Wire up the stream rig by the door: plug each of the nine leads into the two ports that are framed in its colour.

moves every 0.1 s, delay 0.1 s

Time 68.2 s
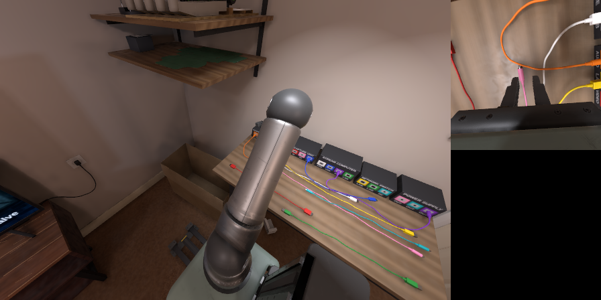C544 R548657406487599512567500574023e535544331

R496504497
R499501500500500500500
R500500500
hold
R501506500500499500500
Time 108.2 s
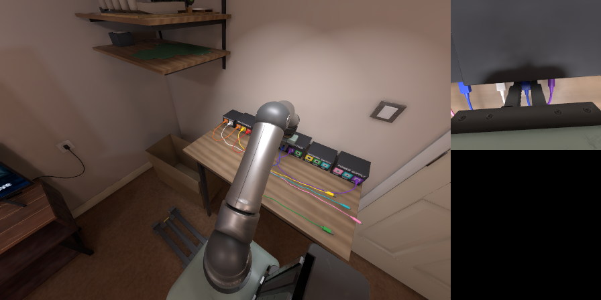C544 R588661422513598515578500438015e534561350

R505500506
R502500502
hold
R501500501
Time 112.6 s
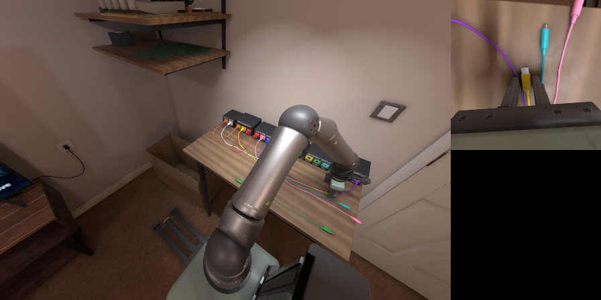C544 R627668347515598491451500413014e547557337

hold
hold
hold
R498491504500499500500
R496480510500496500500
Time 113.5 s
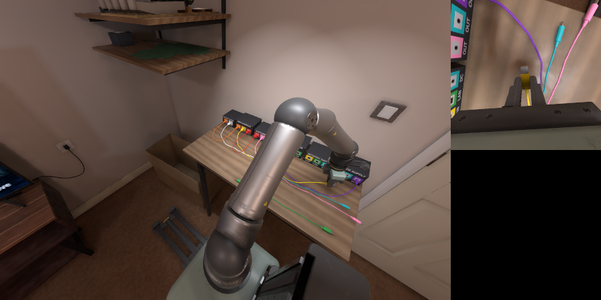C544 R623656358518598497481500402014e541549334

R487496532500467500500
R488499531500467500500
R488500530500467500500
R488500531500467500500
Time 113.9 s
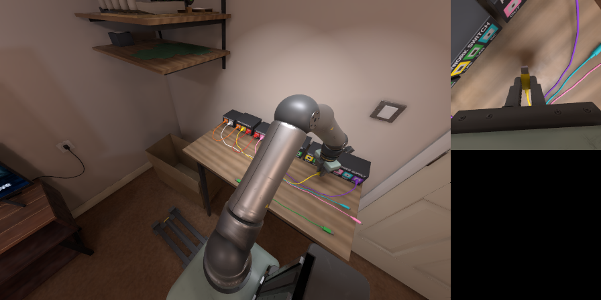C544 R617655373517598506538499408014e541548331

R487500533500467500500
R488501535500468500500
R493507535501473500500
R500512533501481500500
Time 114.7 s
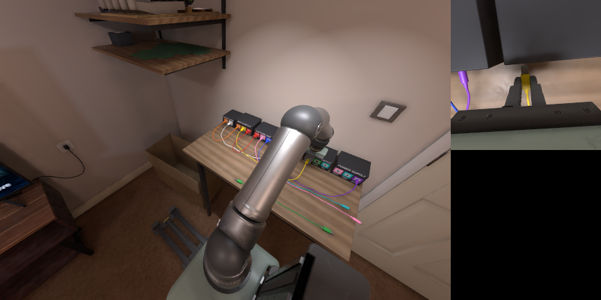C544 R615661394512598514578500437014e548557336

R500500500
hold
hold
R501499501
R502499502
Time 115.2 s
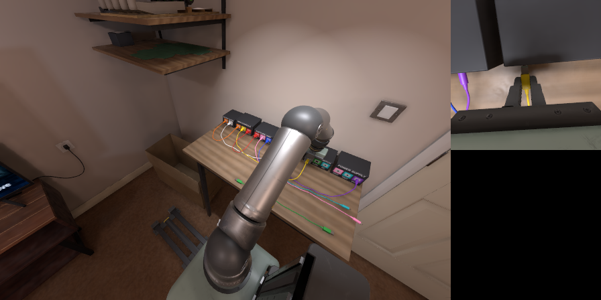C544 R615661394512598514578500437014e549557336

R503500504
R504500505
R505500506
R505499506
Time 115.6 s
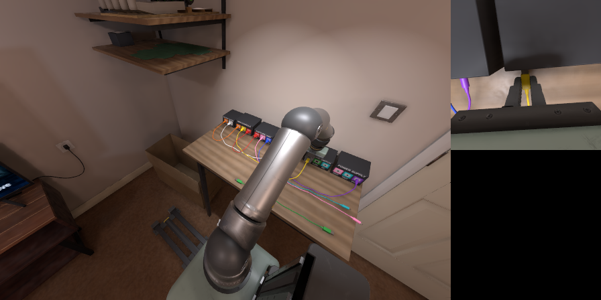C544 R616661396511598514578500437014e550559337

R506499507500500499500
R507499508
R508500510
R509500511
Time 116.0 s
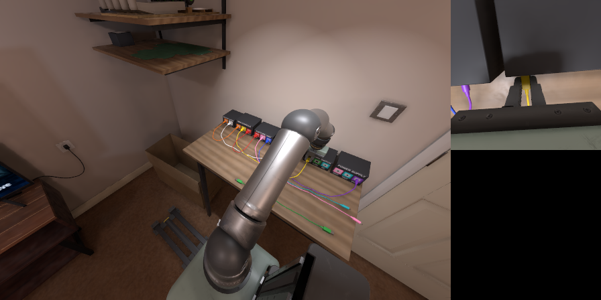C544 R618661398510599512578500437014e551562339

R504500505
R501500501
R500500500
hold
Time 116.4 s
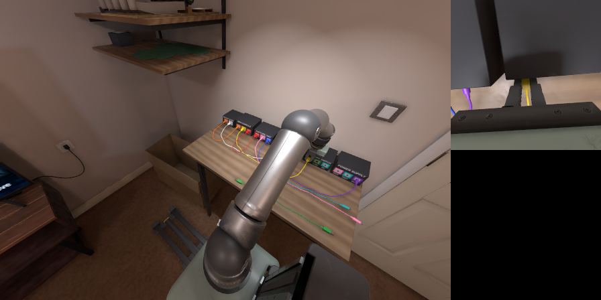C544 R618661398512598513578499437014e550561338

hold
R500499500500500500510
R500499500500500500509
hold
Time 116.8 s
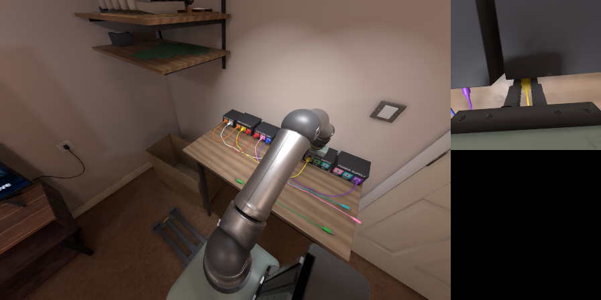C544 R618661398512598514578499437024e550560338

hold
R498495497
R494485491
R493478478500504500500
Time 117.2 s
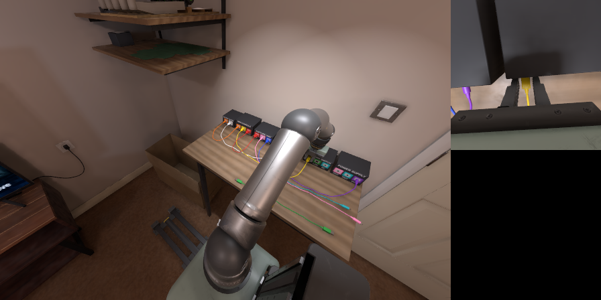C544 R616658396512598514578499437023e548557336

R498476463500511500500
R506481453500520500500
R514491450500528501500
R518498452500532501500
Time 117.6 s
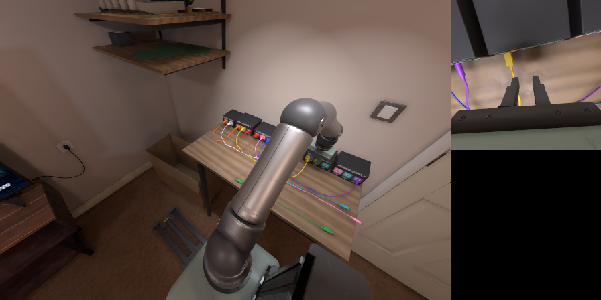C544 R618650380515598511562500421023e544547329

R520500454499535500500
R519500455499536500500e501499498
R518501455500536500500
R519501453500536500500
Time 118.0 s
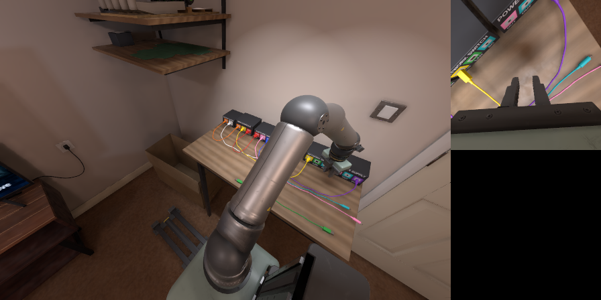C544 R626650359518598502512500401023e544546327

R519503454500535500500
R519507455500532500500
R517513457500526500500
R514516466500518500500
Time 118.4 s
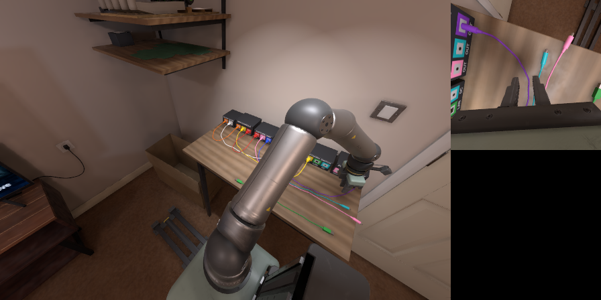C544 R635653336516598493458500409023e549550327

R510514477500509500500
R506509486
hold
R500501499
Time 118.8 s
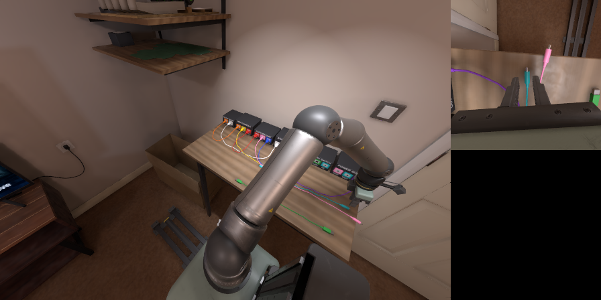C544 R638657330516598492451500413023e552552327

hold
hold
R497513502500504500500
R495525503500507500500
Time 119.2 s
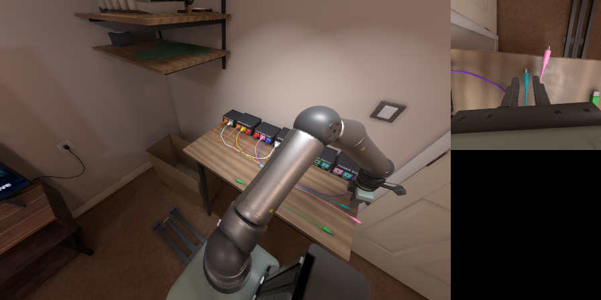C544 R637661330515598491447500415023e553553328

R497527502500505500500
R498522501500502500500
R499513500
R500504500500500500477
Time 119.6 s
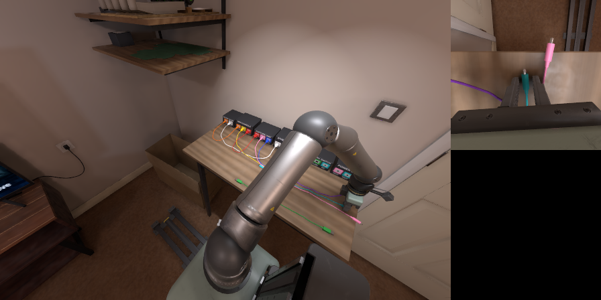C544 R637669330515598490445500417023e555558330

hold
hold
hold
R501499502
R502491505500499500500
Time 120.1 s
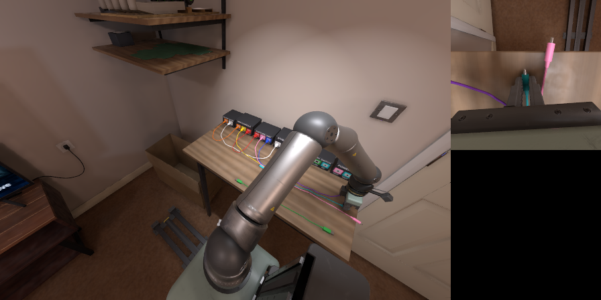C544 R637669330515598490445500417011e555558330

R503481508500496500500
R505474512500484500500
R507474516500473500500
R508480518500468500500
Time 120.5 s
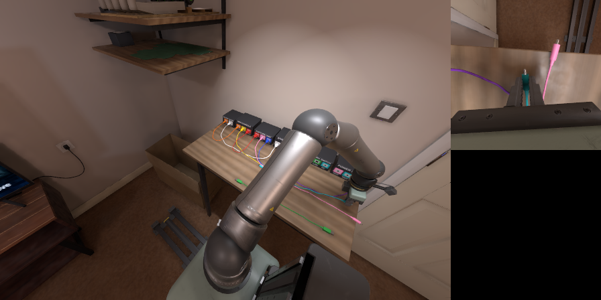C544 R639659336517598494465500406011e553553327

R509487520500467500500
R510493521500467500500
R509497521500467500500
R509499521500467500500
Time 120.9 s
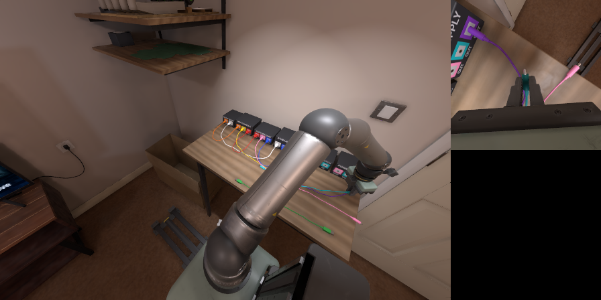C544 R643655345518598503516500401011e557553322

R509500521500467500500
R510502523500467500500
R511504524501468500500
R513508525501471500500
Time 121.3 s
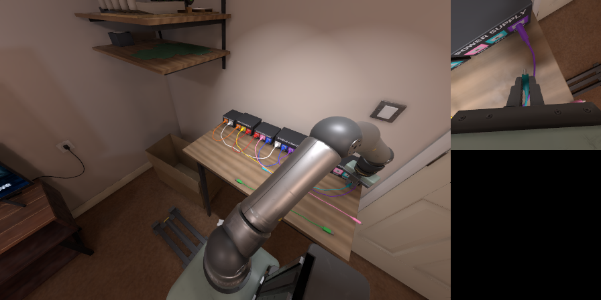C544 R648656355514598511562500421011e564558319

R515511524500477499500
R513513520500487499500
R509512513
R505507506
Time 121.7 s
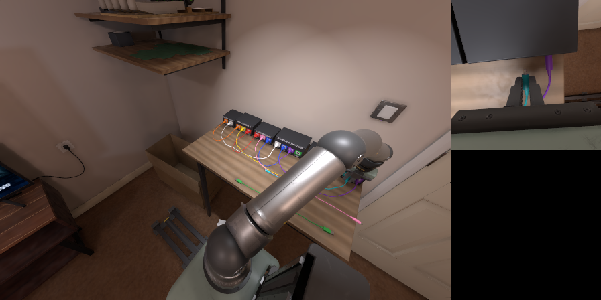C544 R653661364512598514578500437011e571568320

R501502502500500500500
hold
hold
R501499502
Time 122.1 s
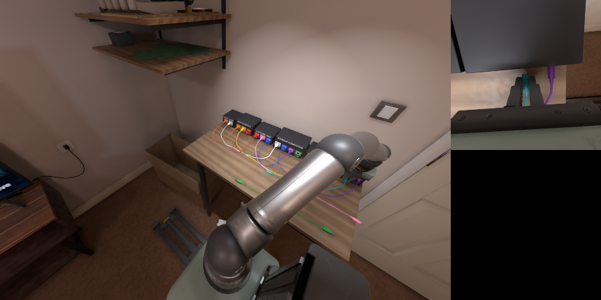C544 R653662364512598514578500437011e571568321

R503499503
R504500504
R504500505
R504500505
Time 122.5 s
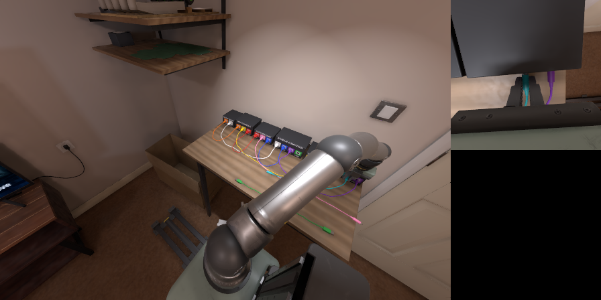C544 R655661366511598514578500437011e572571322

R504500505501500500500
R505500506
R506500507
R507500508
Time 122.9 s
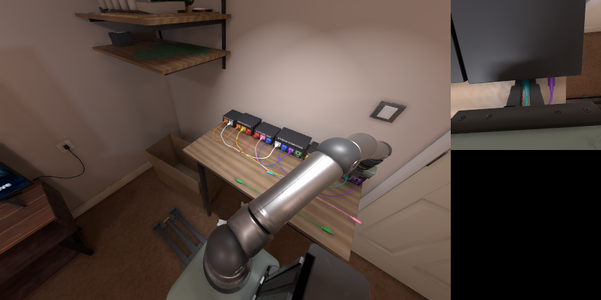C544 R656661368510599514578500437011e573573322

R506500507
R504500504
R501500501501500498500
R500500500
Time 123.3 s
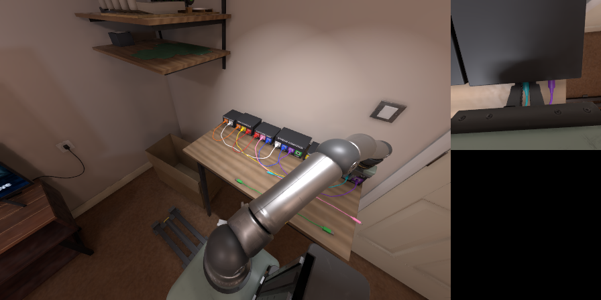C544 R656661367511598514578500437011e573573322

hold
hold
R500500500500500500510
hold
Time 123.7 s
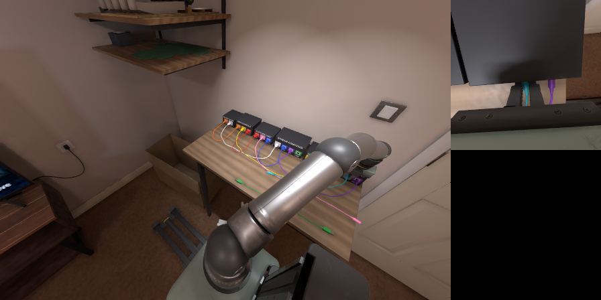C544 R656661367511598514578500437020e573573322

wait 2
R500499499
R496491495
R490482490500499500500
R477475489500495500500
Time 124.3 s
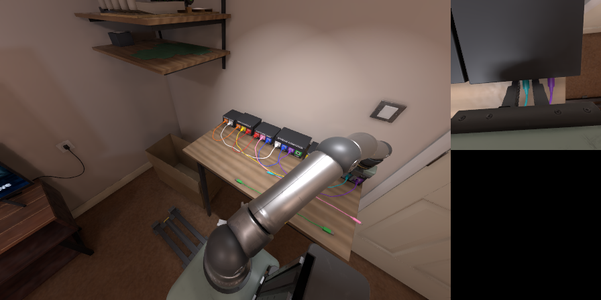C544 R654657365511598514578500438021e571568321

R464474491500490500500
R455482499500483500500
R450494506500477501500
R450500509499473501500
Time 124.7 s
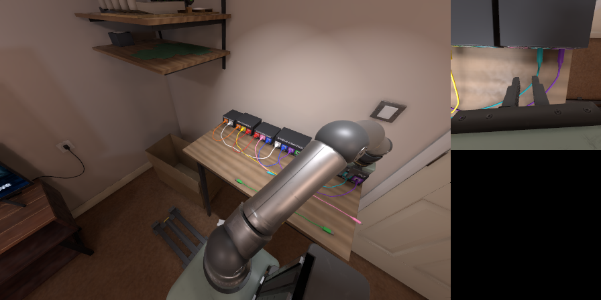C544 R635650364508598517591500459021e560551315

R452499509499471500500
R453500510500469500500
R453500509500468501500e491487489
R453500509500468501500e492489490
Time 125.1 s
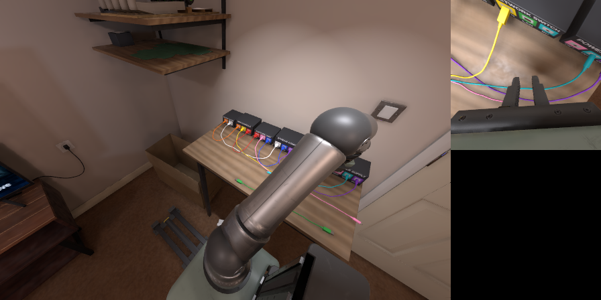C544 R614650369499598518600500505021e554544311

R454500509500468500500e491490493
R454500510499467500500
R454500509499468500500
R453500510500469501500
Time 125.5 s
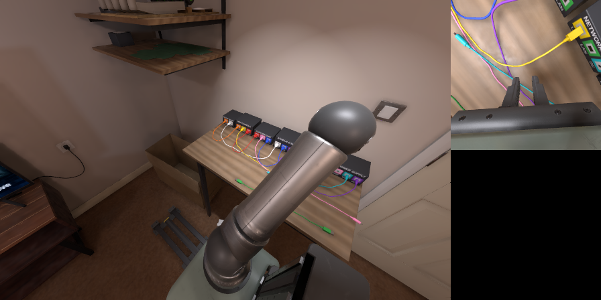C544 R593650373491599515585500553021e549539309

R452500510500470501500
R452503509500471500500
R452506509500474500500
R457511509500479500500
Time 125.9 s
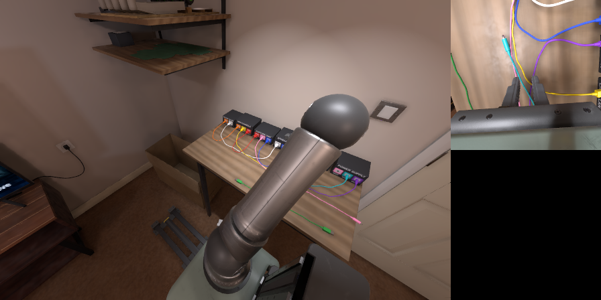C544 R574651376486599510557500582021e544537310

R463515508500484500500
R473515505500491501500
R483511503500496500500
R492506501
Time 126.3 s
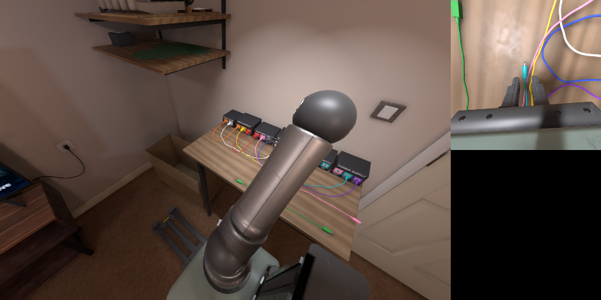C544 R559657379484599507539500592021e543538314

R497501501
R500500500
hold
R501502500499501500500
R503511499498505497500
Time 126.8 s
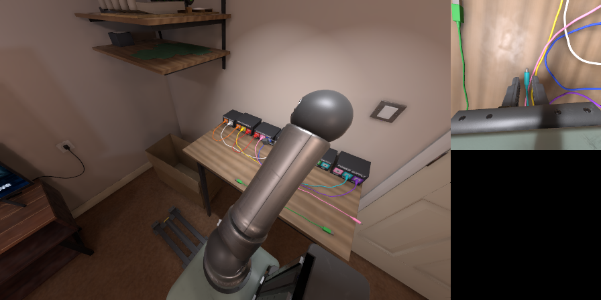C544 R558658379484599506539500592021e543538315

R504521499497509493500
R503524500497507494500
R502521500
R502512500500501499500
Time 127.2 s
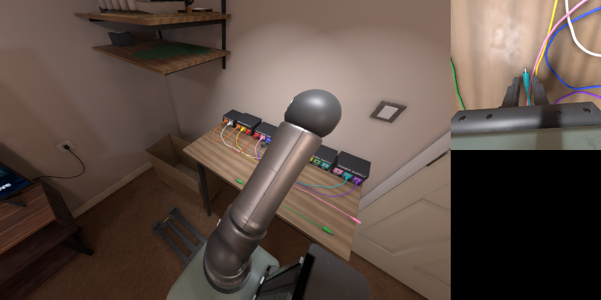C544 R560666379492600504548501588021e542541321

R500504500
hold
hold
R500500500500500500480
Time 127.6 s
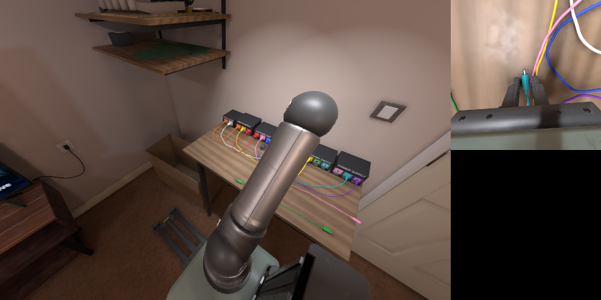C544 R560668379493600504548500588020e542542322

hold
hold
hold
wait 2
R505489500500502500500
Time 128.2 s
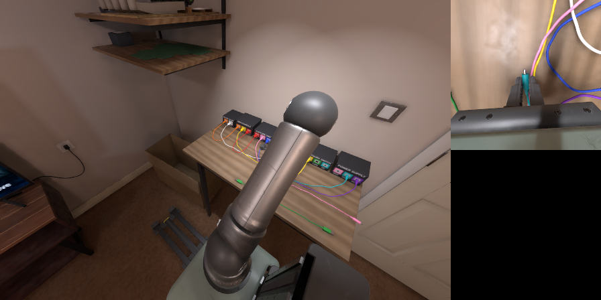C544 R560668379492600504548500588011e542541322

R512477499500505500500
R523471498500513501500
R533472498500522501500
R541481498500529500500
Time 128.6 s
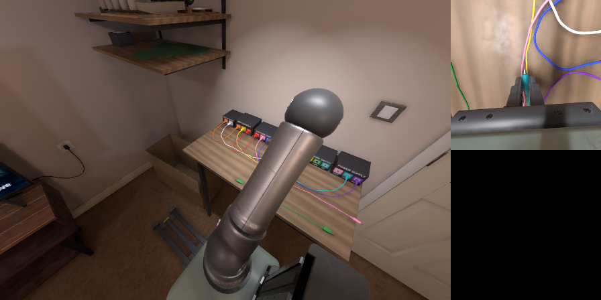C544 R572656378493600506569500572011e541538317

R544492498500533500500
R545499498500535500500
R544500497500536500500e512510505
R542500498500536499500
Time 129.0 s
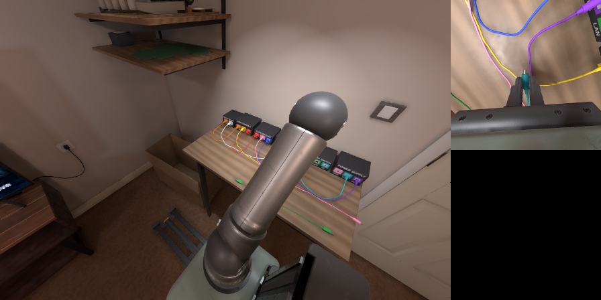C544 R589655378496600509595501532011e545541318

R543500497500536499500
R543500498500536500500
R544500497500536500500
R546500497500534500500
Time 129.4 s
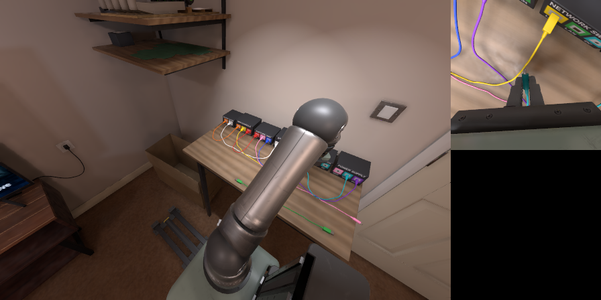C544 R611655376502600509596501471011e549547323

R546501498500532499500
R544506503500527499500
R540512509500520500500
R529514511500511500500
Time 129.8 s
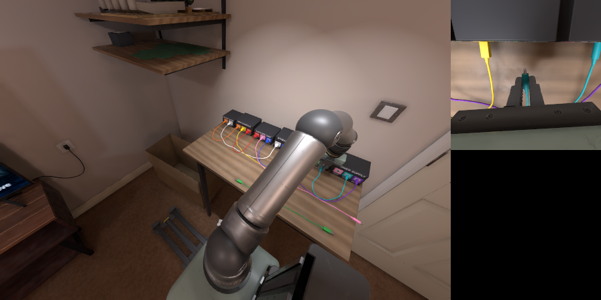C544 R628657378505600507580501440011e557559329

R515513511
R506507507
hold
hold
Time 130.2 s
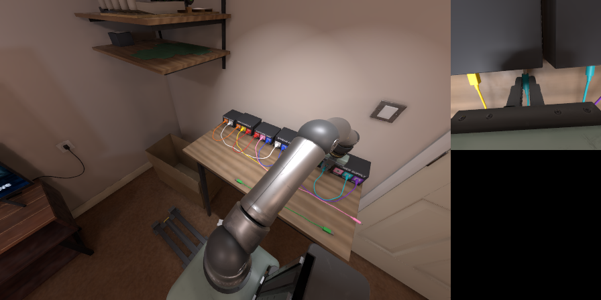C544 R632661381505600507578500437011e560565331

hold
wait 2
R501500501
R502500503500500499500
R503500504
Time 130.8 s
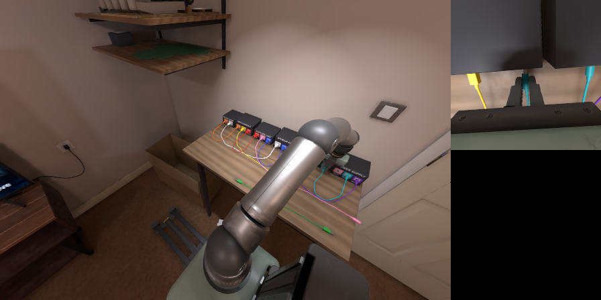C544 R633661381505600507578500437011e560565332

R504500505
R504500505
R505500505
R506500506
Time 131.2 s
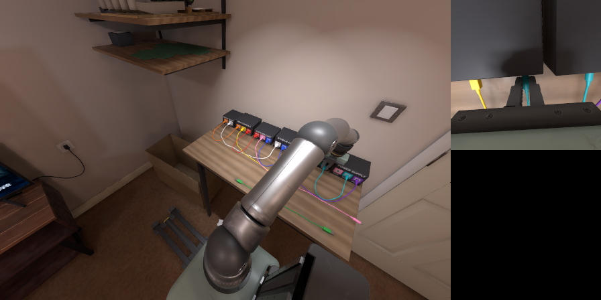C544 R634661383506600507578500438011e562567333

R506500507
R508500509
R508501510
R504501504
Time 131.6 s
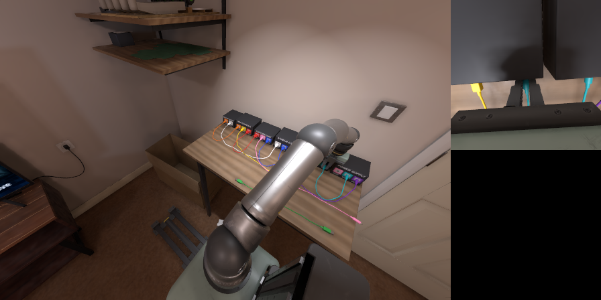C544 R635661385504600505578500438011e563570334

R500500500
R500500499
hold
hold
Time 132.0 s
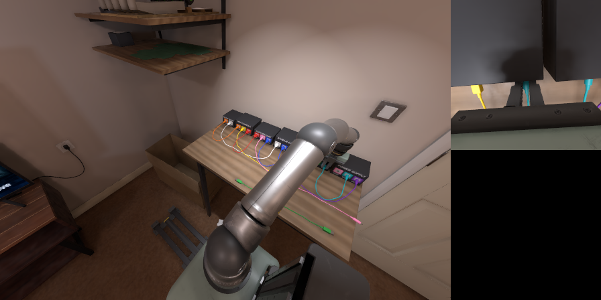C544 R635661384506600507578500438011e562568333

R499500499500500500510
hold
hold
hold
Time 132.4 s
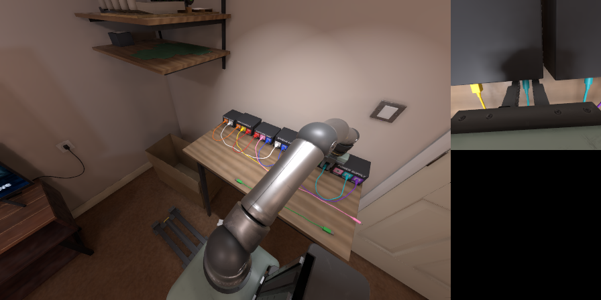C544 R635661384506600507578500437021e562568333

R498495497
R494486491
R492478480500505500500
R493475466500512500500
